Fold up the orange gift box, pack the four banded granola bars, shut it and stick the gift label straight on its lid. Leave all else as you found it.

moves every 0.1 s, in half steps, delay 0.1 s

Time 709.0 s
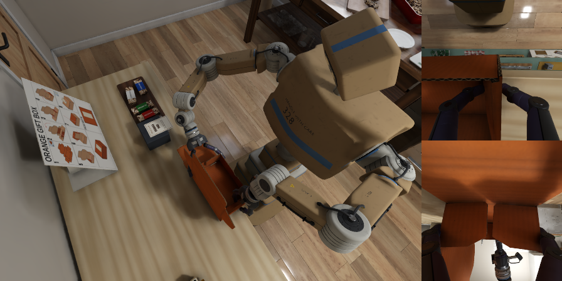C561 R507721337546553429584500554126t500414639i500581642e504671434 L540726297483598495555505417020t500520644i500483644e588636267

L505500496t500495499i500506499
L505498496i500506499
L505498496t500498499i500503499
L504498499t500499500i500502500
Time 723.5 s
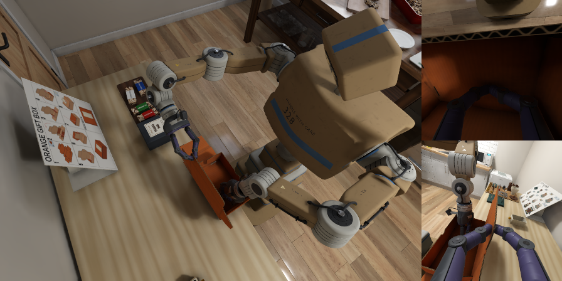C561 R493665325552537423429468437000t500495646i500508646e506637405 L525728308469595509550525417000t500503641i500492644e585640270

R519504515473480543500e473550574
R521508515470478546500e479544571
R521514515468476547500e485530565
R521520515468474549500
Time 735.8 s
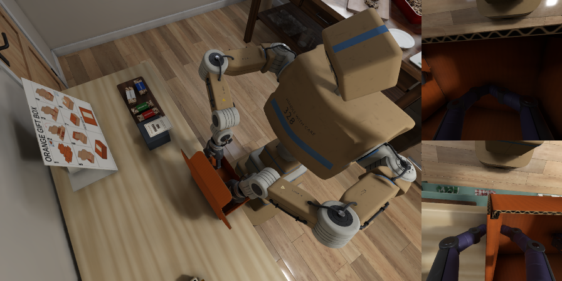C561 R510725343489598486557495418015t500486644i500517645e507638401 L525728308469595510550525417000t500503641i500492644e585640270

R499494504t500518492i500470485
hold
Rt500518492i500478489
Ri500477489
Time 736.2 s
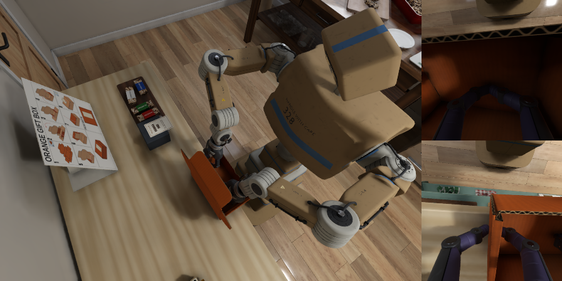C561 R510725343488598486557495418003t500490644i500510644e507638401 L525728308469595509550525417000t500503641i500492644e585640270

Rt500516492i500477489
Rt500513494i500482491
Rt500510496i500486494
Rt500508496i500489495
Rt500507497i500491497
Ri500492497
Rt500509497
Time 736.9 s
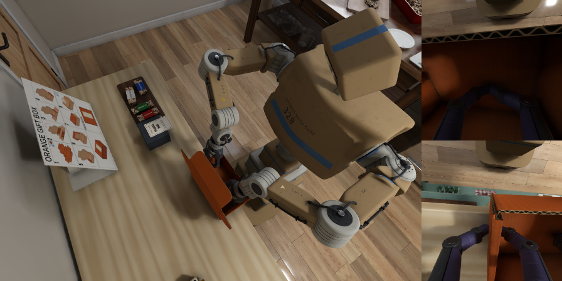C561 R510725343489598486557495418005t500489645i500510645e507638401 L525728308469595509550525417000t500503641i500492644e585640270

hold
Ri500492497 L502498499500500500500
hold
Ri500490496 Li500521489
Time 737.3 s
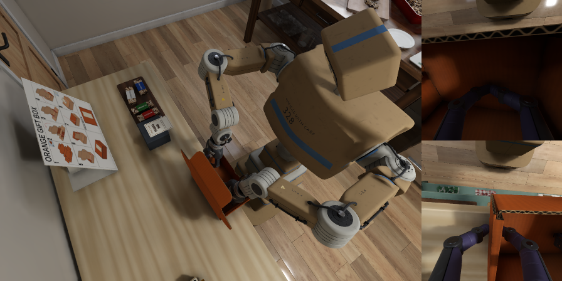C561 R509725343489598486557495418005t500490645i500511645e507638401 L525728308469595510550525417000t500504642i500494645e586640270

Lt500492497
hold
L502496501
Lt500492496
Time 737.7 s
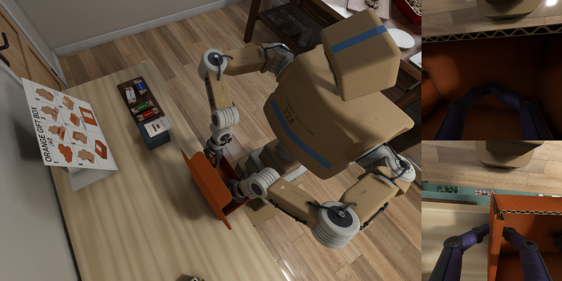C561 R510725343489598486557495418005t500490645i500511645e507638401 L525728308469595509550525417000t500504643i500494645e586640270

hold
Lt500492495i500519489
Lt500493496i500518490
Ri500491497 Lt500499498i500509494
Lt500508502i500496500
Lt500513503i500488502
Li500489503
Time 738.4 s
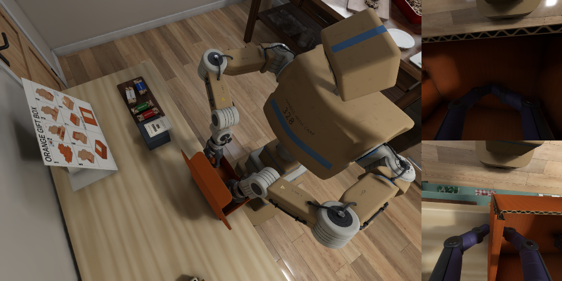C561 R510725343489598486557495418005t500490645i500512645e507638401 L525727308469595510550525417000t500508642i500492644e585640270

Lt500510504
L502496499502500501500t500508504i500498501
L497478503509502504500t500508504
L491456511517504510500t500502503i500505500
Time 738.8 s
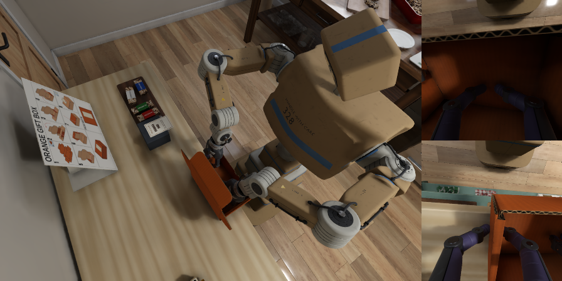C561 R510725343489598486557495418005t500490645i500512646e507638401 L525726308468594511549526417016t500515645i500483647e587639268

L482432524523506516500t500496500
L474420534524506518500t500494499i500505500
L466420547526506518500t500495498i500505498
L458430556526508520500t500499500i500502500
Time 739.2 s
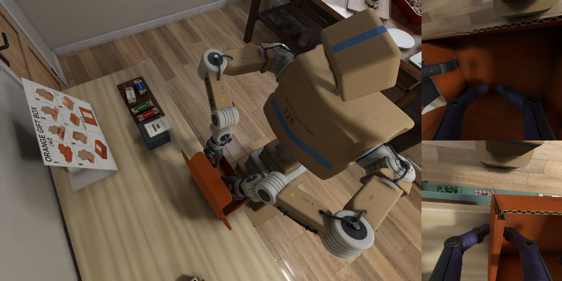C561 R510725343489598486557495418005t500490645i500512646e507638401 L519712314459587528542545421009t500514646i500488647e591637263

L452454559526508518500t500496498i500507497e490512509
L448476559523506516500t500490496i500515493
L448494557521504515500t500500501i500501500
L453504553518504513500t500499500i500502500
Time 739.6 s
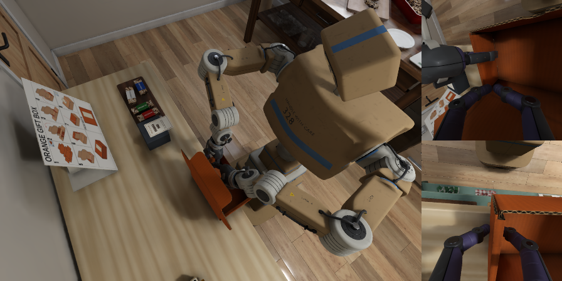C561 R510725343489598486557495418005t500490645i500512646e507638401 L508703327452575544532563429000t500508644i500496644e587641267

L466516543t500502501i500495502
L482524530
L491524521t500501501
L495522512i500498501
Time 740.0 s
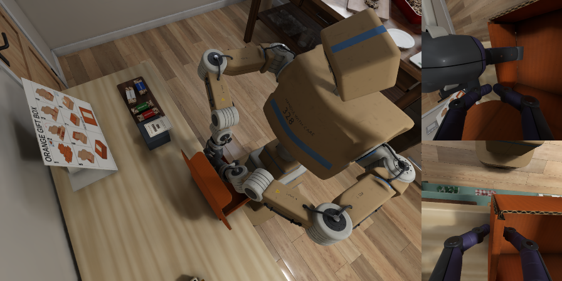C561 R510725343489598486557495418005t500490645i500512646e507638401 L501707336449570550528568433002t500511645i500492646e583647272

L501520504
L506520498
L506524498t500506503
L506528498t500509505
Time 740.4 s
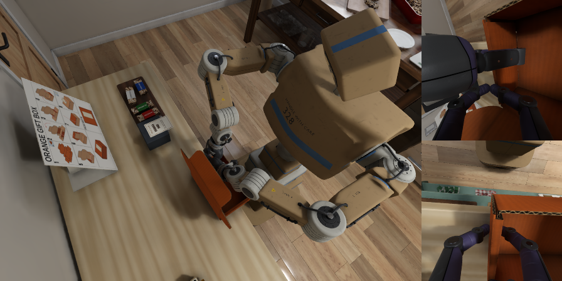C561 R510725343489598486557495418005t500490645i500511646e507638401 L501710336448570550528569433000t500503642i500489647e583649272

L508530500t500513506
L508532500t500518508
Lt500522510
Lt500526512
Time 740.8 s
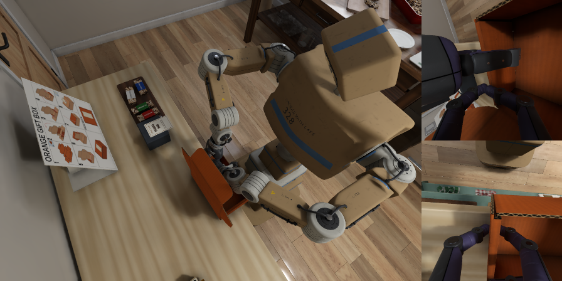C561 R510725343488598486557495418005t500490645i500511646e507638401 L500712335448569550527569433000t500496638i500486648e584651272

Lt500530512
Lt500533513
Lt500536513
Lt500539513
L502498501500500500500t500542512
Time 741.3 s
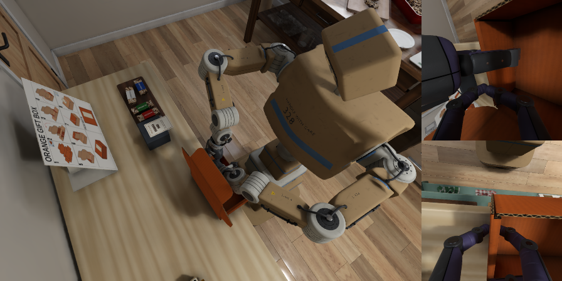C561 R510725343488598486557495418005t500490645i500511646e507638401 L501712335447568551527570434000t500497640i500486648e584651272

Lt500544512
L499512498t500540509
Lt500536507
hold
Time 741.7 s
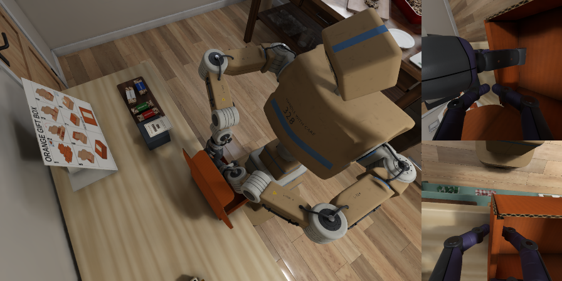C561 R510725343488598486557495418005t500490645i500512646e507638401 L501709336447567552526571434002t500509644i500490647e584650271

Rt500508496i500489495 Lt500539506i500497500
Rt500514494i500481491 Lt500540506i500496500
Rt500516492i500478489 Lt500540505
Ri500478489
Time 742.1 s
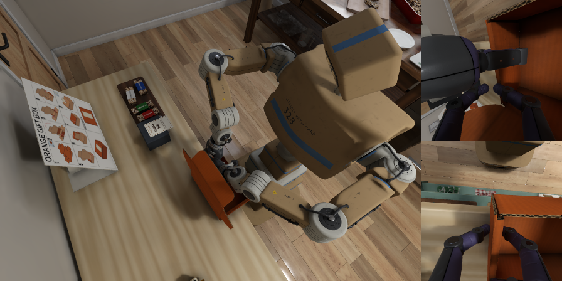C561 R510725343488598486557495418004t500491645i500511646e507638401 L500709337447567552526571435008t500511644i500487647e584650271

Ri500477488 L502524491t500538505
L510502485495500495500t500537506
L520476474t500540505i500496500
L537462456490506503500t500536503i500492500
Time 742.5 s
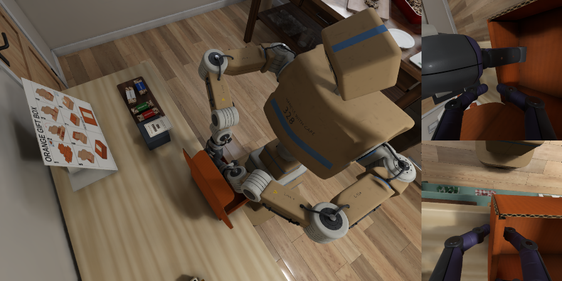C561 R509725343489598486557495418003t500491645i500511646e507638401 L502707334449570550528569433040t500542650i500485647e585647270

L552450443484514517500t500488498
R500494500 L565466429479520523500t500475498e565468427
R489494499500502500500 L567482421477522523500t500477498
R479496498500504500500 L566488419477524523500t500489498
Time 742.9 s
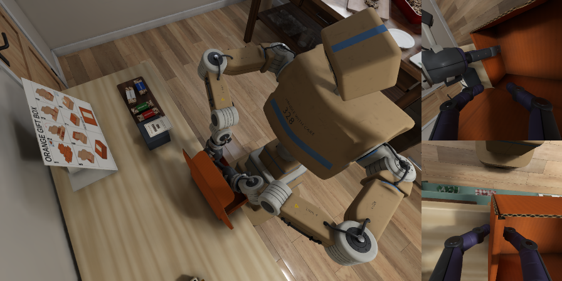C561 R508724343489598486557495418003t500491645i500511646e507637401 L513700319445568547509562422032t500527647i500478647e598641255

R472500498500504500500 L566492419479524523500
R470498498500504500500 L566490419479522523500
R470498498500504500500 L565490421477522521500
R468498499498504501500 L562490420477524523500
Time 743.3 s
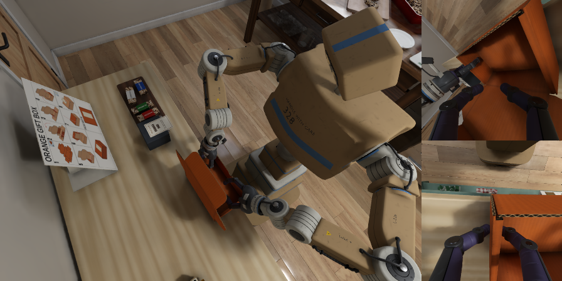C561 R502724342489598487554495416003t500491645i500511646e507638401 L527698301441566546486548413028t500523646i500478647e617640243

R470498498499504502500 L556490420477524523500e587500471
R479498500 L537488412476524526500e574496481
R494496500 L512484409474526526500
L479482412474524526500
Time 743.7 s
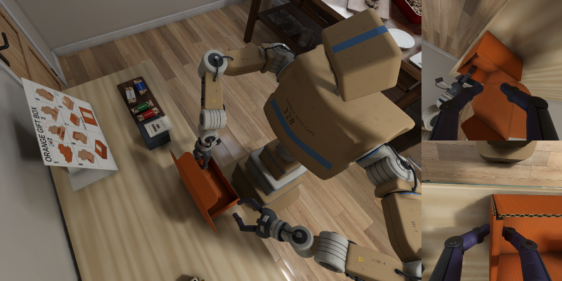C561 R497724341488598487553495415003t500491645i500511646e507638401 L535696282437562546462527412028t500523646i500478647e634640238

L456484419476522524500
L442484421477522523500
L441484423477522523500
L460486449484514517500
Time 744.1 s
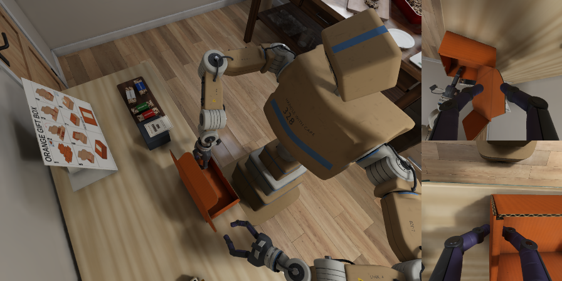C561 R497724341487598487553495415003t500491645i500511646e507638401 L523693264434558548444505417028t500523646i500478647e627640240

L484492482
hold
hold
hold
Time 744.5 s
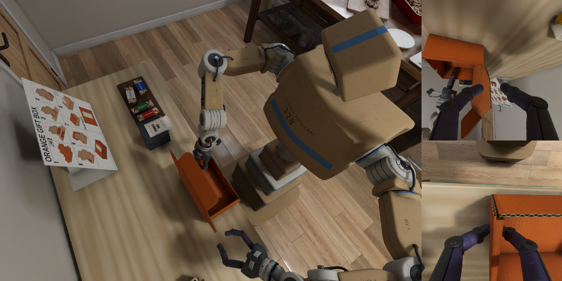C561 R497724341487598487553495415003t500491645i500511646e507638401 L521692261433558547443501418028t500523646i500478647e625640240

hold
R502498506
R500498508 L500498506
hold
L500496506
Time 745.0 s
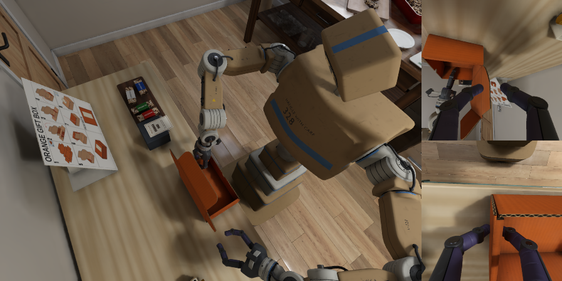C561 R497724342487598487553495415003t500491645i500511646e507638402 L521692262433558547443501418028t500523646i500478647e625640240

L501496504
hold
B501499500
B506491501
B515479502
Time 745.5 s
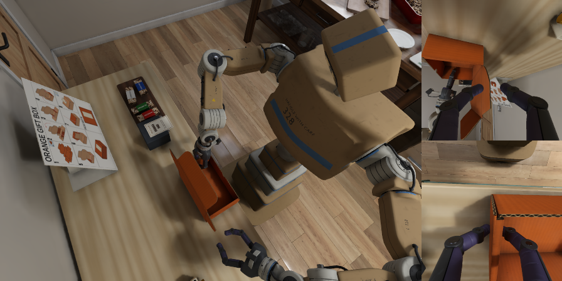C561 R497724342487598487553495415003t500491645i500511646e505638402 L521692262433557547443501418028t500523646i500478647e623640241

R496500507499500498500 B523467503
B527461503
B526462503
R506496500 B522469503
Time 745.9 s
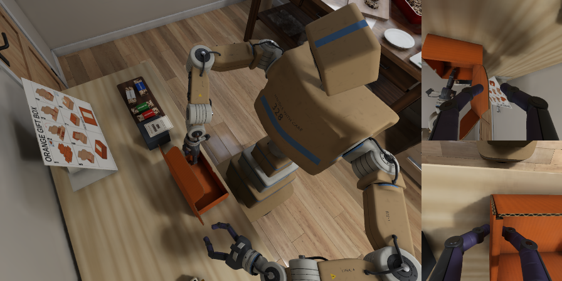C561 R480725348488598486553495416003t500491645i500511646e488639409 L505693269433558547443501418028t500523646i500478647e607640249

B513481502
hold
hold
hold
